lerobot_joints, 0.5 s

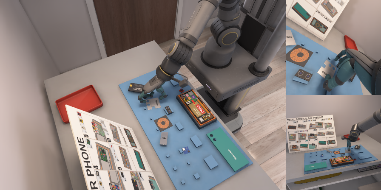R joints 20 8 41 120 -45 28 74, 481 125 847, 1 14 -99, 96 -27 -3, 33, tips 13 8 93, 13 71 94, 6 37 62. Torso joints 410. Base. Camera 684 509 1490, -23 -54 -81, -89 45 -4
{"j1.pos": 19.7, "j2.pos": 8.0, "j3.pos": 41.5, "j4.pos": 119.5, "j5.pos": -45.1, "j6.pos": 27.7, "j7.pos": 73.8, "grip.pos": 41, "thumb_x.pos": 13.1, "thumb_y.pos": 7.8, "thumb_z.pos": 92.6, "index_x.pos": 13.0, "index_y.pos": 70.9, "index_z.pos": 93.5, "middle_x.pos": 5.6, "middle_y.pos": 36.7, "middle_z.pos": 62.4, "t1.pos": 409.9, "forward.pos": 0.0, "left.pos": 0.0, "turn_left.pos": 0.0}

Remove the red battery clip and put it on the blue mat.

{"j1.pos": 34.1, "j2.pos": 2.3, "j3.pos": 49.9, "j4.pos": 119.0, "j5.pos": -6.2, "j6.pos": 23.7, "j7.pos": 19.8, "grip.pos": 15, "thumb_x.pos": 14.6, "thumb_y.pos": 23.0, "thumb_z.pos": 90.6, "index_x.pos": 14.4, "index_y.pos": 57.6, "index_z.pos": 91.3, "middle_x.pos": 5.6, "middle_y.pos": 36.8, "middle_z.pos": 62.6, "t1.pos": 409.9, "forward.pos": 0.1, "left.pos": -0.1, "turn_left.pos": 0.0}
